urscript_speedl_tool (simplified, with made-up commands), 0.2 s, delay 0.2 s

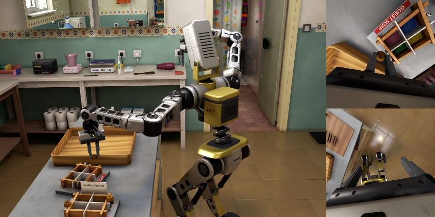R 151 467 2060, 0 100 0, 75 0 66, 110. L -339 725 1350, 1 100 0, -93 1 -36, 23. Base. Camera 831, -1 35 94, 100 3 0

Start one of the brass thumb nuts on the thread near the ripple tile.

right: speedl(in_tool([0.000, 0.000, 0.000, 0.00, 0.00, 0.00]), a=5)
right: rq_move(0)
left: speedl(in_tool([0.163, 0.168, -0.003, -0.01, -0.01, -0.57]), a=5)
left: rq_move(226)
set_base([0.000, 0.000, 0.00])
